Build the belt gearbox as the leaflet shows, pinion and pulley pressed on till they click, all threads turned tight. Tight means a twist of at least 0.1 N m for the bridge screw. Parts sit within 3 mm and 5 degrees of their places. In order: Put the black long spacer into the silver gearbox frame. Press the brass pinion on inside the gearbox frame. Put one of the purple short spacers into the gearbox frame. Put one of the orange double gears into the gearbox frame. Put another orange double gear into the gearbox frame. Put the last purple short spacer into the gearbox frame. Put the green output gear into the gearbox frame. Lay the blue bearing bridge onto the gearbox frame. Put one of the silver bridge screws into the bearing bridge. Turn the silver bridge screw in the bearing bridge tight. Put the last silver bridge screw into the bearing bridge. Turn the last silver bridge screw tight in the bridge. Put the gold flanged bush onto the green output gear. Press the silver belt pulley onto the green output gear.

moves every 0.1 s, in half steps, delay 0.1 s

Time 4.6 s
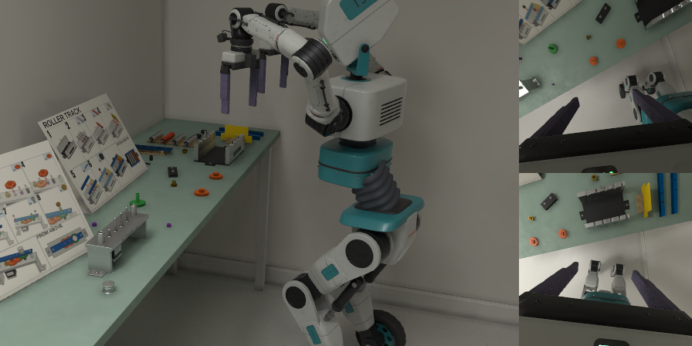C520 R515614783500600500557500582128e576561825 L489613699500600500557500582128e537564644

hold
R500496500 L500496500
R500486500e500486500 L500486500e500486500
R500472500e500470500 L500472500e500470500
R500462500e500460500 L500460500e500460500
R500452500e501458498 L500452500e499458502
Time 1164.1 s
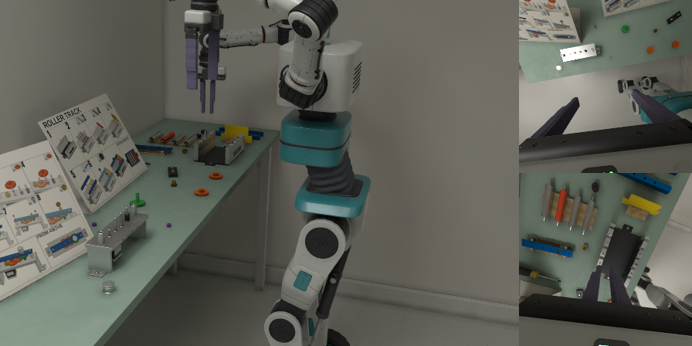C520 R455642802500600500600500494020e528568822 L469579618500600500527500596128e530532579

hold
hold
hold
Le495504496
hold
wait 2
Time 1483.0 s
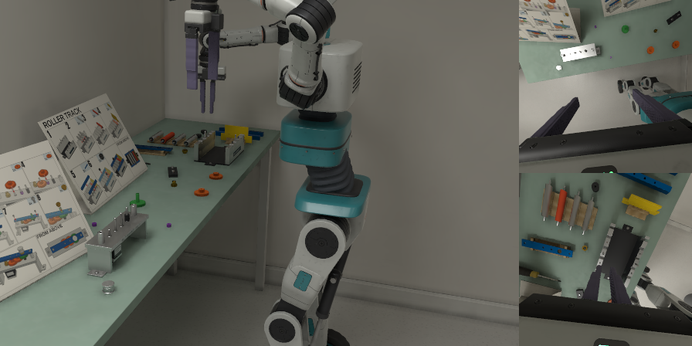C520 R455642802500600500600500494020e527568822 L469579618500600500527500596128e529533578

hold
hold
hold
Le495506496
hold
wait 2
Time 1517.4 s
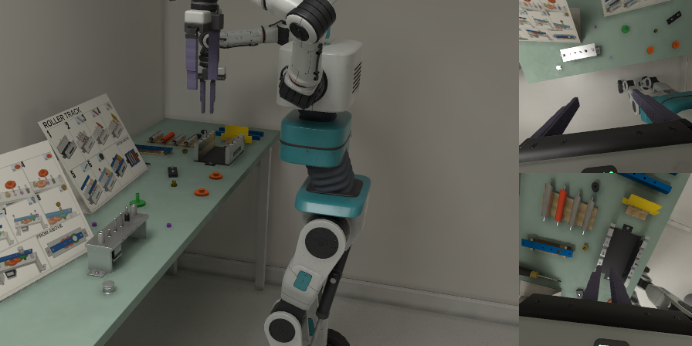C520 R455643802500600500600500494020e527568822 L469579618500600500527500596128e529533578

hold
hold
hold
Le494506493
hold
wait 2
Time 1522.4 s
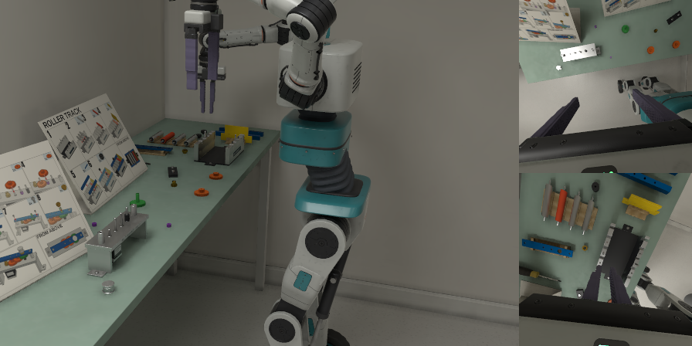C520 R455642802500600500600500494020e527568822 L468579617500600500527500596128e529532579

hold
hold
hold
hold
hold
Le494508493
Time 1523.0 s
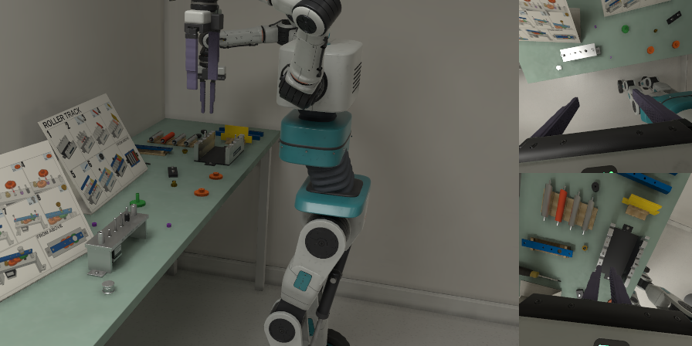C520 R455642802500600500600500494020e527568822 L469579618500600500527500596128e532529581

hold
hold
hold
hold
hold
Le492508493
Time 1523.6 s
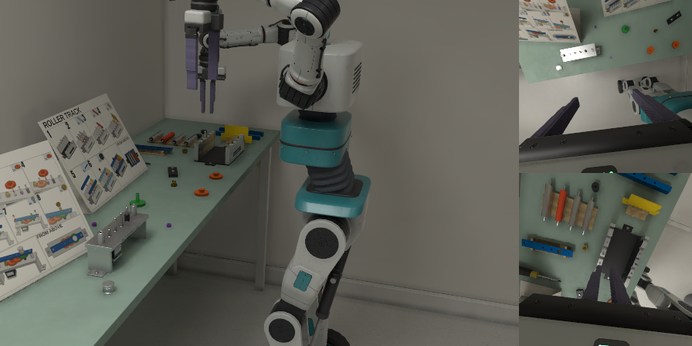C520 R455642802500600500600500494020e528568822 L468579618500600500527500596128e531530581

hold
hold
hold
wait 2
Le492508493
hold
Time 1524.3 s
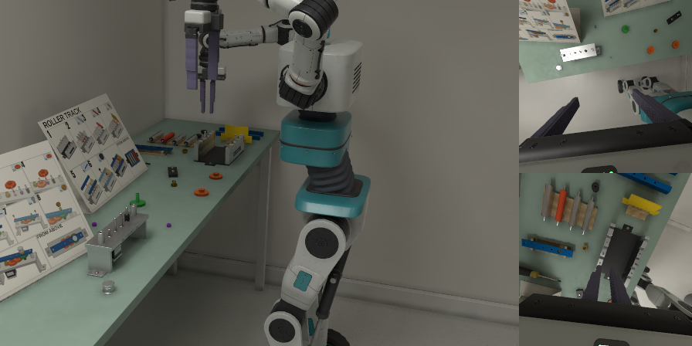C520 R455642802500600500600500494020e528568822 L469579618500600500527500596128e530531580

hold
hold
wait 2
Le494508493
hold
hold
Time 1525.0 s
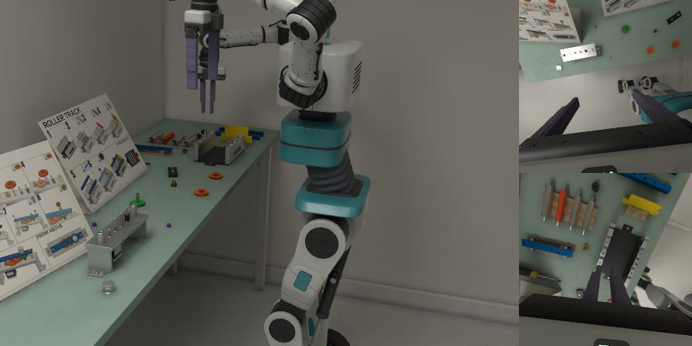C520 R455642802500600500600500494020e527568822 L469579618500600500527500596128e529533578

hold
hold
hold
Le493506495
hold
hold
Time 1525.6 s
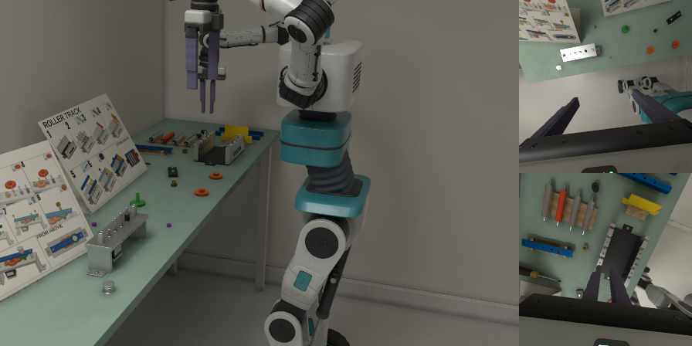C520 R455642802500600500600500494020e527568822 L468578618500600500527500596128e528534577

hold
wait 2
Le514484514
Le527470525
Le523472524
hold
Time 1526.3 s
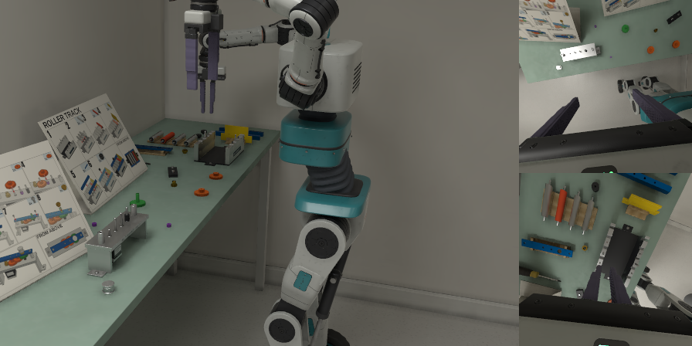C520 R455642802500600500600500494020e527568822 L468579618500600500527500596128e531531580

hold
hold
hold
Le496506494
hold
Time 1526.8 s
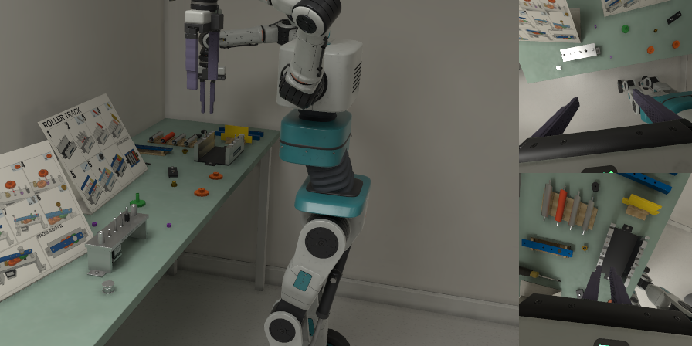C520 R455642802500600500600500494020e527568822 L469579618500600500527500596128e532529581

hold
hold
Le494508493
hold
hold
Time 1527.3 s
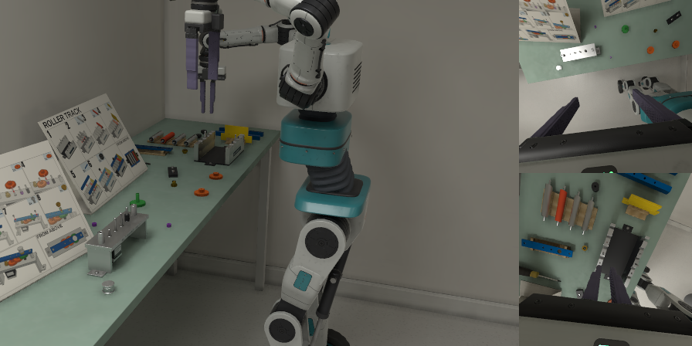C520 R455643802500600500600500494020e527568822 L469579618500600500527500596128e531531580

hold
hold
Le494506493
hold
Le493508495
hold
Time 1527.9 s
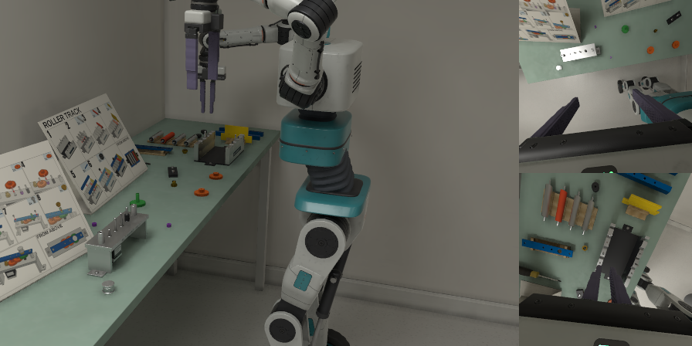C520 R455642802500600500600500494020e527568822 L468579617500600500527500596128e530532579

hold
hold
hold
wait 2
Le494506493
hold
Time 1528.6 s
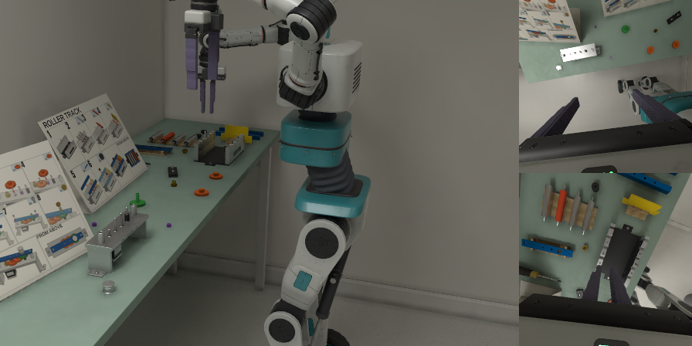C520 R455642802500600500600500494020e528568822 L468579618500600500527500596128e529533579

hold
hold
hold
hold
Le495506496
hold
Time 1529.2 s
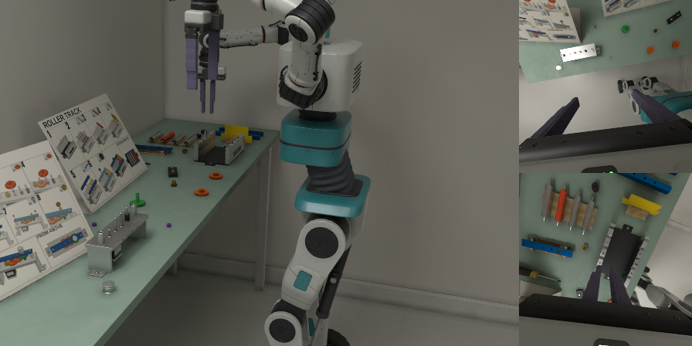C520 R455642802500600500600500494020e527568822 L469579618500600500527500596128e528533578

hold
hold
hold
Le513486511
Le525472525
Le525472525
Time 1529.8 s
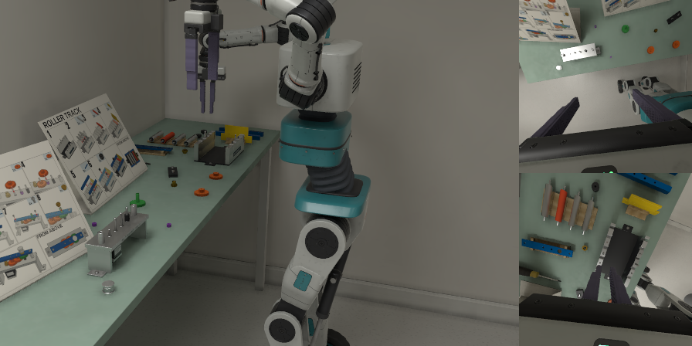C520 R455642802500600500600500494020e527568822 L468579617500600500527500596128e529533578

hold
hold
hold
hold
hold
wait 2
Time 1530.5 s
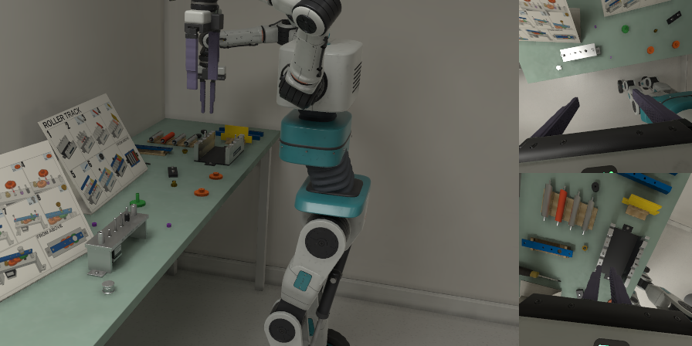C520 R455642802500600500600500494020e527568822 L469579618500600500527500596128e532529581

Le494508493
hold
hold
hold
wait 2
Le494506493
